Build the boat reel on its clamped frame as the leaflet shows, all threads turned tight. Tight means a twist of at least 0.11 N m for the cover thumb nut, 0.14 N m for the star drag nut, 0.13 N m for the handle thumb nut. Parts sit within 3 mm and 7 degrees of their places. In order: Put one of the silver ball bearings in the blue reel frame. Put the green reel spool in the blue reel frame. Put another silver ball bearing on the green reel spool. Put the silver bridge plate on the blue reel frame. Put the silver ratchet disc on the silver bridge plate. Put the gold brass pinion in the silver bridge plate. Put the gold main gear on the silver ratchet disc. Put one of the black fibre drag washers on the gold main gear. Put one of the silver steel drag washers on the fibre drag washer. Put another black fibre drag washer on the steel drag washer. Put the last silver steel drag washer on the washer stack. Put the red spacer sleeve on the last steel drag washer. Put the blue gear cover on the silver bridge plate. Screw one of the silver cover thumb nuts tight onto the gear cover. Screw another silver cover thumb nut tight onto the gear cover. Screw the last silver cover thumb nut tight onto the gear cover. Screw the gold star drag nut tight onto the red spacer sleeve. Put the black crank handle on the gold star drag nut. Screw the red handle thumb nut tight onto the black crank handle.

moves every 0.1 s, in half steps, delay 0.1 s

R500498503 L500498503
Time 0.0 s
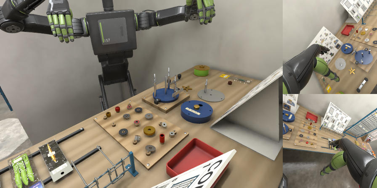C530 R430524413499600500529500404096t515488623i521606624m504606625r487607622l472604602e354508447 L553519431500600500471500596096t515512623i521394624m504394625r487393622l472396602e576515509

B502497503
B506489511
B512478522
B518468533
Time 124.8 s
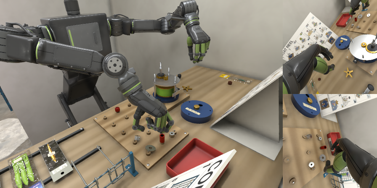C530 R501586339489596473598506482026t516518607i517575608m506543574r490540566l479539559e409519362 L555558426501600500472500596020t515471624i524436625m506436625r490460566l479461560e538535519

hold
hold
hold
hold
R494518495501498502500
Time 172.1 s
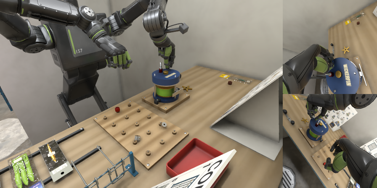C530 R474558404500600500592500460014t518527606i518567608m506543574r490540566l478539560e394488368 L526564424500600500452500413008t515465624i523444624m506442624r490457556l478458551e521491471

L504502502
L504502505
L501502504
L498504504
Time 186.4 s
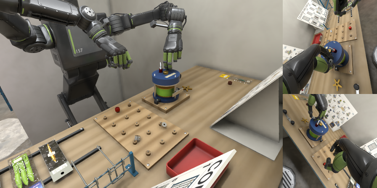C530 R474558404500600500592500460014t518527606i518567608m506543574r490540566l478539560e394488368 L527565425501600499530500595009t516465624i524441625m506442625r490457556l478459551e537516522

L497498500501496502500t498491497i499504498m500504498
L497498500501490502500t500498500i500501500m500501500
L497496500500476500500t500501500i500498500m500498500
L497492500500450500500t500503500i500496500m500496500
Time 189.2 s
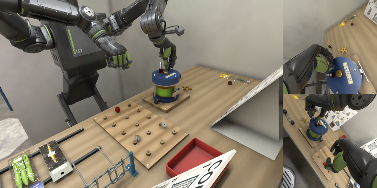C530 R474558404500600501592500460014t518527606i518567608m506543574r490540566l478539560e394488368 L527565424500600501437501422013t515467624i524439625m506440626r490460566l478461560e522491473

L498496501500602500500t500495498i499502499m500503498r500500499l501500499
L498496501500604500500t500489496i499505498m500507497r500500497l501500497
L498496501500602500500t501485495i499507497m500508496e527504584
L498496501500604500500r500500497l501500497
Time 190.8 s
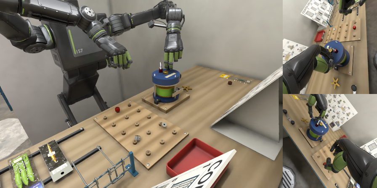C530 R474558404500600500592500460014t518527606i518567608m506543574r490540566l478539560e394488368 L527565425500600500524500597009t516465624i524440625m506442625r490459557l478459551e537514522

Lt498491497i499503499m500504498
Lt499490497i499504499m500505498
L496498501500498500500t499493498i499503499m500503499
L496498501500492500500t500498500i500501500m500501500r500501500
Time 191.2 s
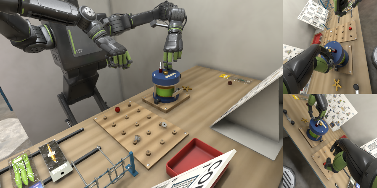C530 R474558404500600500592500460014t518527606i518567608m506543574r490540566l478539560e394488368 L527565425500600500529500596009t516465624i524440625m505442625r490457556l478458550e537515522

L496498501502476499500t501501500i500498500m500499500
L497494502502450499500t501503500i500497500m500497500
L498488501499430498500
L497484500499420498500
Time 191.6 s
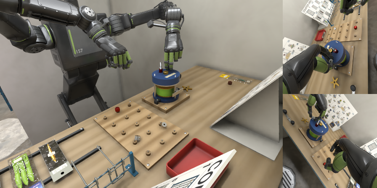C530 R474558404500600501592500460014t518527606i518567608m506543574r490540566l478539560e394488368 L527564425500600501510499600013t516467624i524438625m505439625r490458556l478458550e536514523

L497486500499416498500
L496488498499414498500m500499500r500501502l500501501
L498492497499408498500t499501500i500499500m500498500r500503503l501502505
L498494497499400498500t499502500m501498500r500501506l500501504
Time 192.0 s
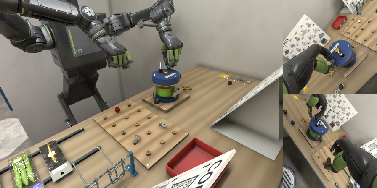C530 R474558404500600500592500460014t518527606i518567608m506543574r490540566l478539560e394488368 L527562425500600500451499587016t516469624i524437625m505438625r490458556l478459551e536509520

L496496498499396498500r500501504l501502504e493462401
L496498498500392500500r500500503l500501504
L494498499500390500500r500500502l501501504e479472389
L494500499502390499500r500500502l500499503e471470395
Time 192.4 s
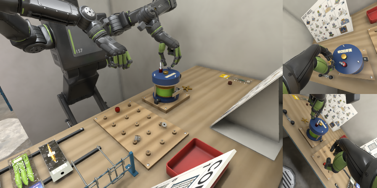C530 R474558404500600500592500460014t518527606i518567608m506543574r490540566l478539560e394488368 L527562425500600499404500528019t516470624i524436625m506436625r490460562l479461556e535502500

L496502501502392499500r500500502l501500502e458460405
L497506502502390499500r500500502l500500501e452460414
L497508502502390499500r500500502e454470422
L498510501500394500500e467492437
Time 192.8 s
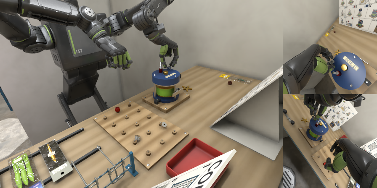C530 R474559404500600501592500460014t518527606i518567608m506543574r490540566l478539560e394488368 L527563425500600500414500449019t516470624i524436625m506436625r490460564l479461559e527495480

L500506500500428500500e483504463
L498502501500472500500
hold
hold
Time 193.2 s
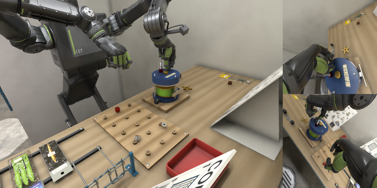C530 R474559404500600501592500460014t518527606i518567608m506543574r490540566l478539560e394488368 L527565424500600500452500412019t516470624i524436625m506436625r490460566l478461560e522494472

L500498503500508500500t499498500i500502500m500503500
L501498502500514500500t499497500i500504500m500505500
L500498500500524500500t500497500
L498498501500536500500t500497500i500504500m500504500
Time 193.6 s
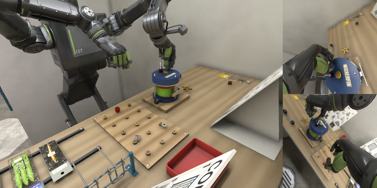C530 R474558404500600500592500460014t518527606i518567608m506543574r490540566l478539560e394488368 L527565424500600500448500415016t515469624i524438625m506439625r490460566l478461560e522493472

L498498501500564500500t500497500i500504500m499500500
L498498501500590500500t500499500i500501500m500501500
L498496501501602502500t501493498i499503499m500504498r500500499l500500499e517486561
L498496501501604502500t501488496i499506498m500507497r500500497l501500497
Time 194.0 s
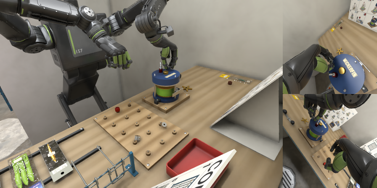C530 R474558404500600501592500460014t518527606i518567608m506543574r490540566l478539560e394488368 L527565424500600500415500447012t515467624i524440626m506441625r490460566l478461560e525492479

L498498501500602500500t501486495i499507497m500507496
L498496501500602500500t500485495i499508497m500508497r500500497l501499497e527512594
L500496500500604500500r500500497l501499497
L498496501500604500500e522534605
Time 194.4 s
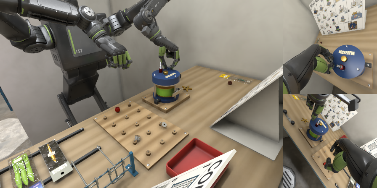C530 R474558404500600501592500460014t518527606i518567608m506543574r490540566l478539560e394488368 L527565425500600501402499522009t516466624i524441625m506442625r490460563l479461556e530492497

L498496501500600500500i498506498r500500497l500500498
L498498501500596500500
L498498501500588500500i498507498r500499497l500500498e505534561
L497498502500578500500
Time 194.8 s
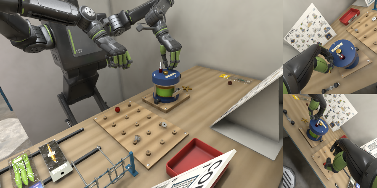C530 R474558404500600501592500460014t518527606i518567608m506543574r490540566l478539560e394488368 L527565425500600500445500583009t516466624i524441625m507442625r490460559l479460554e534501517

L496498501501576502500e506534523
L496500501501574502500r499499499l500499499e513552511
L496500501500574500500e516562498
L497500502500566500500e515556489
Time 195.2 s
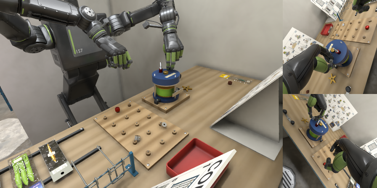C530 R474559404500600501592500460014t518527606i518567608m506543574r490540566l478539560e394488368 L527565424500600500499500600009t516466624i524441625m506442625r490459557l479460552e535508523

L496500501500540500500t499486495r500499499l500499499
hold
hold
hold
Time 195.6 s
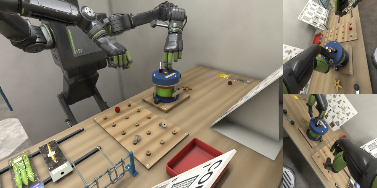C530 R474558404500600500592500460014t518527606i518567608m506543574r490540566l478539560e394488368 L527565424500600499529501596009t515466624i524441625m506442625r490458556l478458551e537516522

L497498502502492499500t500491497i499505498m500505498r500499500
L497498502502480499500t500498500i500501500m500501500r500499500
L497494502502456499500t500502500i500498500m500499500r500501500
L497490502500432500500t500503500i500496500m500497500r500501500
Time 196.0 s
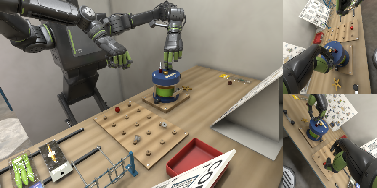C530 R474558404500600501592500460014t518527606i518567608m506543574r490540566l478539560e394488368 L527565424500600500523500597010t515466624i524441625m506442626r490457556l478458551e537515522

L498486501499420498500t500504500m500497499
L497486500499416498500t500502500
L496486498499416498500
L496490498499410498500i500499500m500498500r500500503l500501501
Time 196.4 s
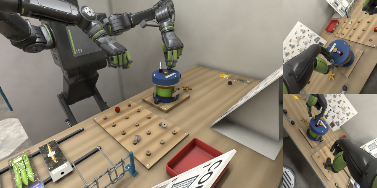C530 R474558405500600500592500460014t518527606i518567608m506543574r490540566l478539560e394488368 L527563425500600500468500595017t515470624i524437625m507438625r490458556l478458551e536511522

L498494497499402498500t500501500r500501504l501502505
L495496496500396500500r500501507l500501504e494460403
L496496498500392500500l501502504
L496496498499390498500r500500504l500501504e480468391
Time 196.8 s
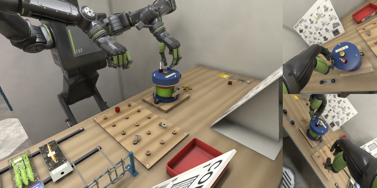C530 R474559404500600500592500460014t518527606i518567608m506543574r490540566l478539560e394488368 L527562425499600500414499550019t515470624i524436625m507436625r490459561l478460555e536505507

L494500499502392499500l501501504e470466394
L496502501503392500500r500500502e457454400
L497506502502390499500e453456411
L498508501502390499500e452468421
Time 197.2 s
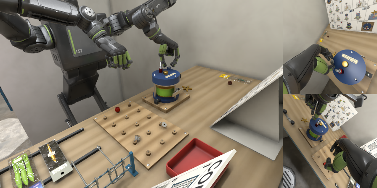C530 R474558404500600500592500460014t518527606i518567608m506543574r490540566l478539560e394488368 L527563424499600500404499472020t515470624i524436625m507436625r490459565l479461559e530497486

L498512501500392500500r500500501e466494433
L498506501500420500500e484508457
L498502501500464500500
hold
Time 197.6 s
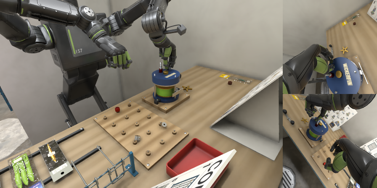C530 R474558404500600501592500460014t518527606i518567608m506543574r490540566l478539560e394488368 L527564424500600500449500414020t515470624i524436625m507436625r490460566l479461559e523494472

hold
Li500501500m500501500
L498498501500506500500t500496500i500505500m500505500
L498498501500512500500
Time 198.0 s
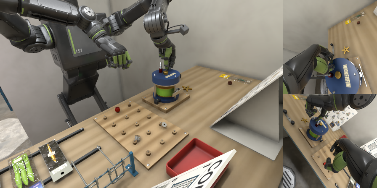C530 R474558404500600500592500460014t518527606i518567608m506543574r490540566l478539560e394488368 L527565424500600500452500412019t515470624i524436625m507436625r490460566l479461559e523494472

L498498501500524500500i500505500m500505500
L498498501500538500500t500497501i500501500
L498498501500564500500t501498499i499503499m500501499
L497498500500590500500t501491497i499506498m500503498r500500497l500499498
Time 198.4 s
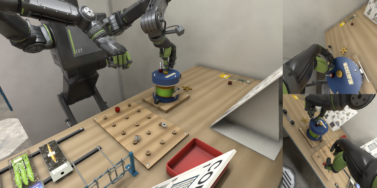C530 R474558404500600501592500460014t518527606i518567608m506543574r490540566l478539560e394488368 L527565424500600500437500422012t515468624i524440626m507441625r490460566l479461559e523493474

L498496501500602500500t501486495i498509497m499506497l500500497e517486561
L500496500500604500500t501486495r500500497l501500497
L500496500500604500500i498510497m500507498r500500497l501500497
L498496501500604500500t501486496m500506498e525512596
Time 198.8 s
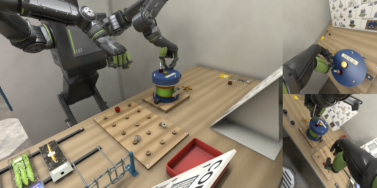C530 R474558404500600501592500460014t518527606i518567608m506543574r490540566l478539560e394488368 L527565425500600501401500484009t515466624i523441626m506443624r490460563l479461557e527491487

L498496501500602500500i499509497r500500497l500500498
L497496500500602500500t501486495r500500497l500500498
L497496500500600500500e515540595
L498498501500596500500r500499497l500499498
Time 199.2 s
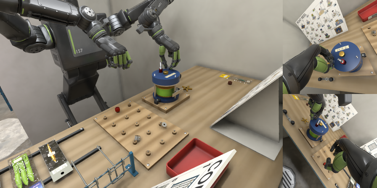C530 R474558404500600501592500460014t518527606i518567608m506543574r490540566l478539560e394488368 L527565425500600500419500558009t515466624i524442626m506443625r491460560l479461554e533496508

L498498501500586500500
L497498502500580500500
L496498501501576502500r499499499l500499499
L496498501501574502500e511546509
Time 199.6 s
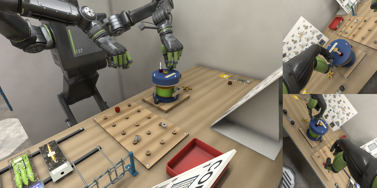C530 R474558404500600501592500460014t518527606i518567608m506543574r490540566l478539560e394488368 L527565425500600500472500596008t515465623i524441626m506443625r491459557l479460552e534504522

L496498501500574500500e516560498
L497498502500566500500r500499499l500499499e513552488
L494498502500538500500
L494498502t501487496r500499499
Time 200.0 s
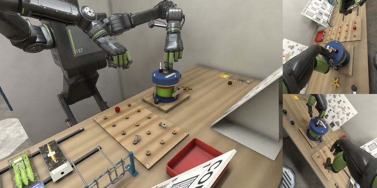C530 R474559404500600500592500460014t518527606i518567608m506543574r490540566l478539560e394488368 L527565424500600500524500597008t515465623i524442626m506443625r490458556l478459551e537514522

Lm500505498
Lt501486496
Lt501491497i499506498m500504498
L497498502502492499500t500498499i500501499m500501499
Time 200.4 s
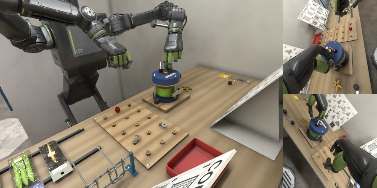C530 R474558404500600500592500460014t518527606i518567608m506543574r490540566l478539560e394488368 L527565424500600499529501596008t514465624i524442625m506443625r490457556l478458550e537515522

L497498502502476499500t500502500i500498500m500499500
L497494502502450499500t500504500i500496500m500497500
L497488502499428498500m500497500
L497486500499418498500i500498500
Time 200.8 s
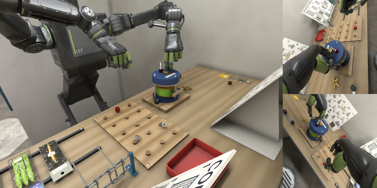C530 R474558404500600500592500460014t518527606i518567608m506543574r490540566l478539560e394488368 L527564425500600500511500599013t514468624i525439626m506440625r490457556l478458550e536514523

L496486498499418498500t501500500
L496488498499416498500i500498500m500498500r500501501l500500501
L498490497499408498500t501500500i499498500r500502504l501503503
L498494497499400498500t500501501r500503505l501502505
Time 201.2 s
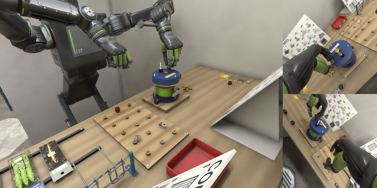C530 R474558404500600500592500460014t518527606i518567608m506543574r490540566l478539560e394488368 L527562425500600500451500587017t515469624i525437626m506438625r490457556l478458551e536509520

L496496498499396498500r500501506l500501503
L496498498500392500500l500500505e486466392
L494498499502390499500m501499500r500500502
L496498501502390499500r500500502l501501504e467464393
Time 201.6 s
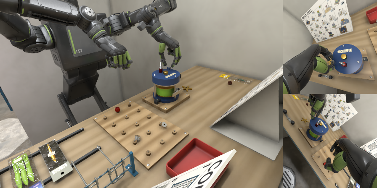C530 R474559404500600500592500460014t518527606i518567608m506543574r490540566l478539560e394488368 L527562425499600499404499528020t515470625i524435626m506436625r490460562l478460556e535503501

L496504501503392500500r500500502l500500502e457452403
L498506501502390499500r500500502l500500501e453458411
L498508501502390499500r500500502e455472424
L498510501502396499500e464492437
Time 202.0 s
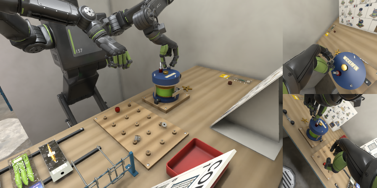C530 R474558404500600500592500460014t518527606i518567608m506543574r490540566l478539560e394488368 L527563424500600500414500448020t515470625i524435626m507435625r490460565l478461559e527494480

L498506501500428500500e479498461
L498502501500472500500
L500498503
hold
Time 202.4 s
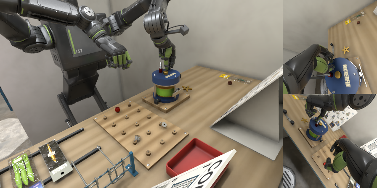C530 R474558404500600501592500460014t518527606i518567608m506543574r490540566l478539560e394488368 L527565424500600500452500412020t515470625i524435626m507435625r490460566l478461559e522493472

Lt500495500i500504500m500504500
L498498501500506500500t500494500i500506500m500505500
L500498500500512500500t500494500i500506500m500505500
L500498500500520500500t501498499i500501499m500501499
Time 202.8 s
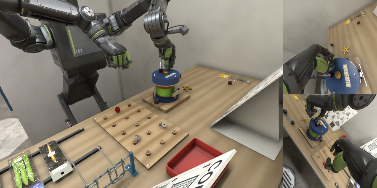C530 R474558404500600501592500460014t518527606i518567608m506543574r490540566l478539560e394488368 L527565424500600500451500413014t515467625i524438626m507438625r490460566l478461559e522493472

L498498501500532500500t501492497i499503498m499502498r500500499l501500499
L498498501500558500500t502486495i499505497m499504497r500500497l501500497
L500496503500586500500t501484495i499508498m499506498
L500496503500600500500m500505498r500500497l501500497e517484561
